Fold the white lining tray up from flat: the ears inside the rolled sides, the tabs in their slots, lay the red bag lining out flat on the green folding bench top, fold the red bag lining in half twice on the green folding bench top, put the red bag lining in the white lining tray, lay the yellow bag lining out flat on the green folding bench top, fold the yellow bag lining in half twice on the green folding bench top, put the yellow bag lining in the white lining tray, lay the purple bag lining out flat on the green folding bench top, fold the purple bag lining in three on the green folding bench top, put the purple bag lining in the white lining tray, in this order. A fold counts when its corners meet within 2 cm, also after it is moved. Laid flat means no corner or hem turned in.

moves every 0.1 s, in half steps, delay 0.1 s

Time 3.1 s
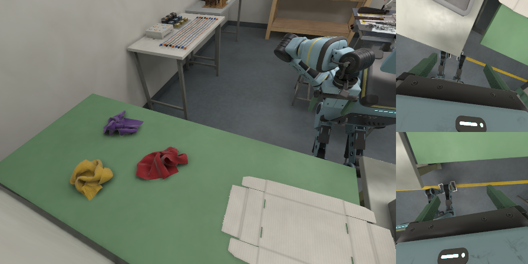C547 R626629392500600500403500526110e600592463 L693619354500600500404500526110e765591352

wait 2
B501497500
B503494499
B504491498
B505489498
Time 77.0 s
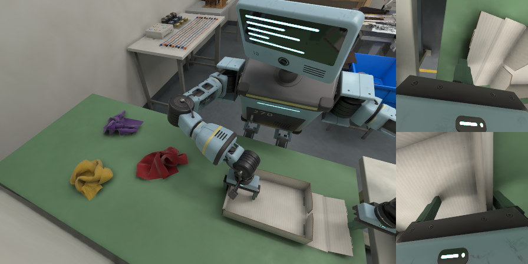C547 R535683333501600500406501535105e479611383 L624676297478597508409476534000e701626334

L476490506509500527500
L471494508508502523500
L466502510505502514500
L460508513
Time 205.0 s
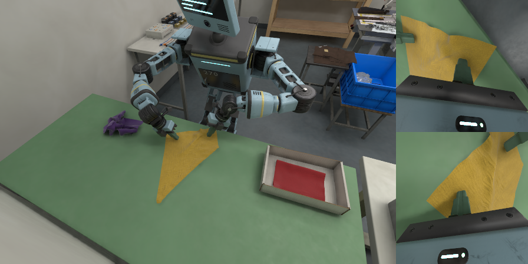C547 R465681410547588505582459460000e419625480 L505680413453588494588547509000e608626412

R518506571501538501500e434480565 L521508519503536497500
R523506583501542501500e436480572 L522508520501542499500
R526508583500544500500e447482566 L519508520501544499500
R526508580500544500500e457480560 L516508520503542497500
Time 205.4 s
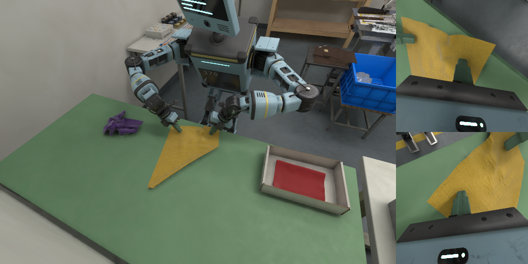C547 R470681426545588489566459437000e404620496 L509680418453588509586548482000e612626414

R526508574503540500500e470480547 L512508519503538497500
R521506557504528499500 L511506514501528499500
R513500537501516499540 L508500509501518499540
R501484527497502497540 L515484508503508503540
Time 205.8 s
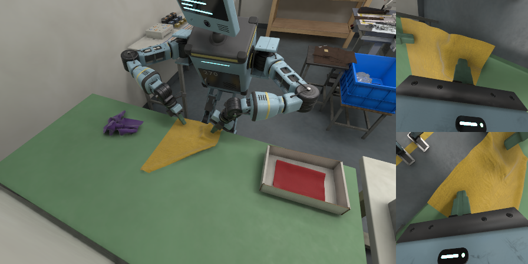C547 R474681437543588481551459425000e399617503 L511680420456588518581547465000e612626414

R489468529490486495540 L525468509504502507540
R475470549473466492540 L550466516508500517540
R465482571461452488532e455548622 L573476522513500526534
R463492574458452487500e464562631 L577488523515500527500
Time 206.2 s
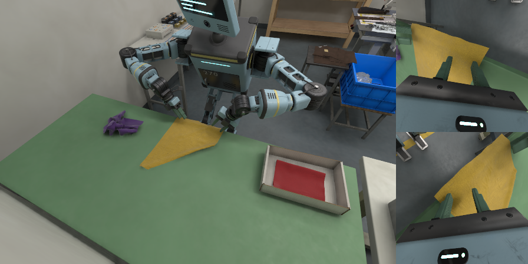C547 R471676446551583476560447440054e394617513 L519675423449583523575556465052e620626417

R469496560462460489500e480542610 L563492520511500523500
R481498538475474494500 L539496512508500514500
R492500515 L515500505
L503502500
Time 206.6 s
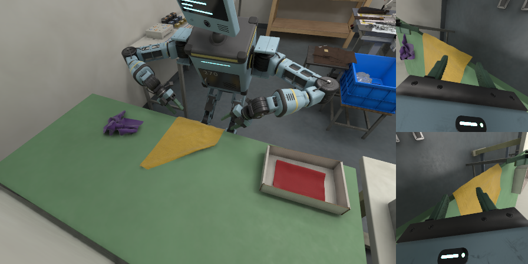C547 R465675457562573471567432470064e389626536 L530673427438573528567568470064e640628429

hold
L500500500
hold
hold
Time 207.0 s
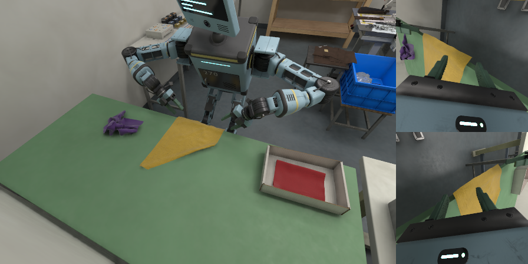C547 R465675457562573472567432470064e389626536 L530673427438573528567568470064e640628429

L499500499
hold
hold
R500512500499498499500e500514500 L497512500e497516497
R501526499 L494526500500500503500e494520497
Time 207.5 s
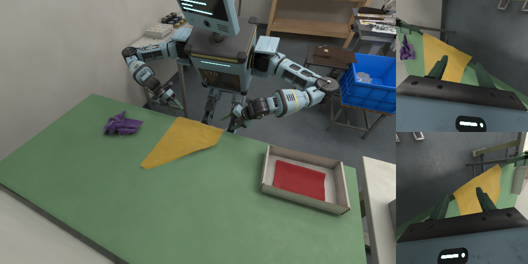C547 R465676457562573472567432471064e389627536 L530674426438573528567568470064e639629429

R503542497499500496500 L489542503501500504500
R507548493 L483548502501500504500
R517544486499500496500 L473542506503500503500
R527526480500500497490 L463526507501500501490
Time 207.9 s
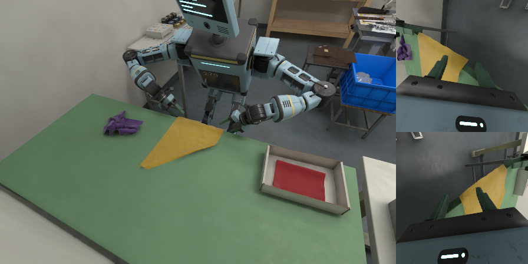C547 R467685455564571471565430471064e389632534 L526683427436571529565570471064e636634427

R527506482 L467506509
R521490491500500500477 L480490508499500501475
R510482499 L493482507
R503482503500500500482 L500482503500500500481
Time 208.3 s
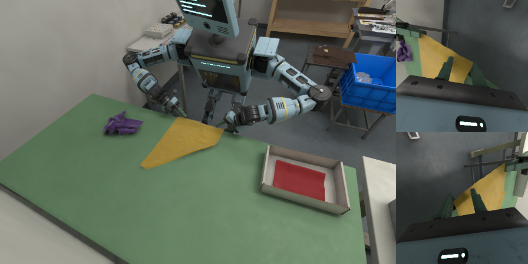C547 R471684453565571472565429471039e390633529 L521682429436571529564571470039e633635424

R496486504 L504486499
R491492503500500500475 L507492496500500500475
R489496500 L507498493
R489498500 L507500493
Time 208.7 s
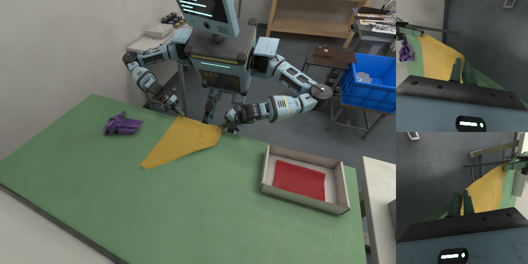C547 R470682453565571471565429471002e390632531 L522680428435570529564571470002e634634425

R492500500 L507506493
R494502500 L507506493
hold
hold
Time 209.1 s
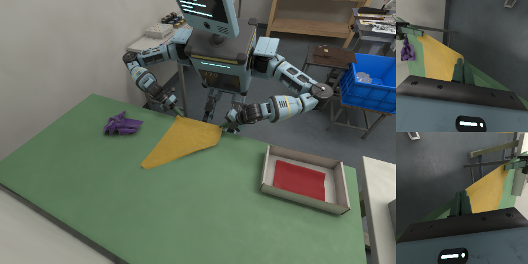C547 R469682453565571472565429471002e390632531 L523680427435570529563571471002e634634425

hold
R497486497507512490500 L502490496513488499500
R497466494516522476500e497490514 L499472496531478501500e510490505
R500436494531536457500e497486523 L496438496552464503500e515484508
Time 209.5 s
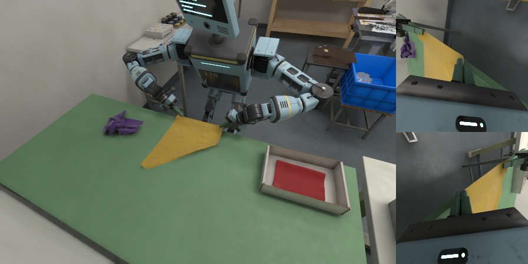C547 R469680453567568470559427466002e390632532 L523678427433568531565573479002e635634426

R500408494544546445500e495486530 L493408493569454503500e519484512
R500384494553548439500e495482530 L493384493581452501500e521480513
R499370493556546437500e495476527 L496372493585454497500e519474512
R497364494553540445500e497468523 L497366494577460494500e517468509
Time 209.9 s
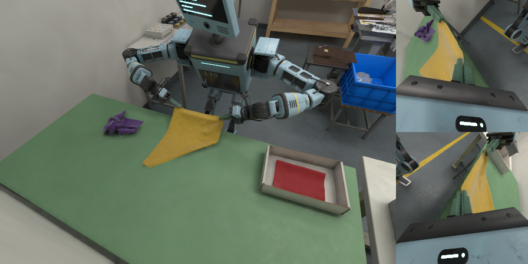C547 R469659451580549466513431429002e389629537 L522658426421549538561569538002e638630428

R499364499548532455500e498464516 L497364497565466493500e511466506
R501364501539522469500e500460506 L499364499550476492500e501460499
R503362503535518478500e502454496 L500362500540482490500e495458494
R501362501532514481500e503450489 L500362500533486488500e488454490
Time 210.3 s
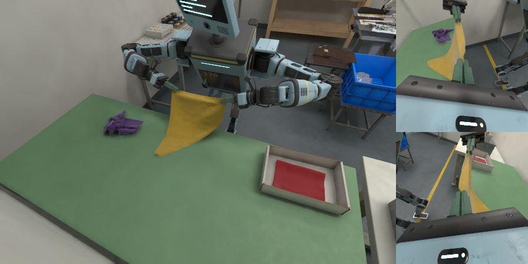C547 R469627451585537462476462410002e388618540 L522625425415537538551537577002e640620429

R503364503530514482500e506448486 L500364503533486488500e483450488
R503364503530514482500e508446482 L500366503533486488500e480446491
R503366506532514484500 L500366503533486488500e478446491
R507378513527512485500e509460478 L504376510529488490500e478450494
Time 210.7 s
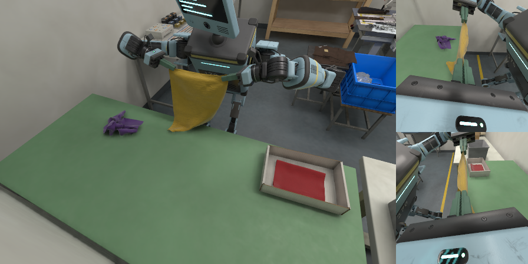C547 R469598452585535462464487408002e390607536 L522596426415535538545513588002e636609427

R512396524522510488500e508474482 L511394523524490491500e485468495
R519434543514506492500e503492500 L519432543516494496500e501482504
R524474554e497502523 L524476554507498499500
R523532550e492520544 L524532552
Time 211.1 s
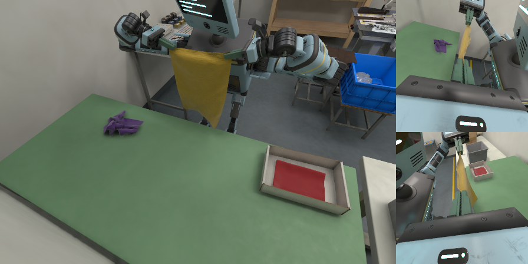C547 R473582460585535461459499409002e390604536 L525581434414534539541501591002e636604428

R517578539501500499500e490538551 L519578540
R512614524e490550553 L512612527
R508628517e493548554 L509628519501500499500
R507634516503500500500e497542549 L508634517503500497500
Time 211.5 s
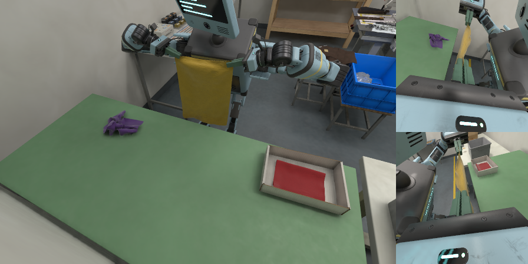C547 R476604466586534461459500409002e389613547 L528602441414534539541500591002e646613434

R505634514506502500500 L508634514504498496500
R503634509513506496500 L505634509512494492500
R500632500521508494500 L503632503519492488500
R497634497529510492500 L500634500524490485500
